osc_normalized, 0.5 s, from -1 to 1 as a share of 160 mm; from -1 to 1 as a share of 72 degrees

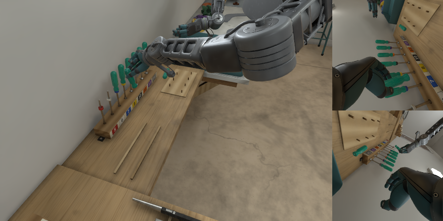R 302 -372 207, 84 -52 -17, 52 85 1, 37, tips 15 21 125, 23 73 125, 6 73 125, -10 41 66. L 567 47 209, 75 -10 -66, 14 99 2, 20, tips 15 -28 124, 23 -64 125, 7 -63 126, -10 -43 55. Base. Camera 532 822 667, -11 -75 -65, -99 14 0

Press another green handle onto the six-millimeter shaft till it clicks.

[0.000, 0.000, 0.000, 0.000, 0.000, 0.000, 0.24, 0.000, 0.000, 0.000, 0.000, 0.000, 0.000, 0.000, 0.000, 0.000, 0.000, 0.000, 0.000, 0.386, 0.229, 0.149, -0.088, -0.183, -0.401, 0.88, -0.006, 0.031, 0.012, 0.005, -0.009, 0.005, -0.003, -0.014, 0.002, 0.000, 0.000, 0.000, 0.000, 0.000, 0.000]
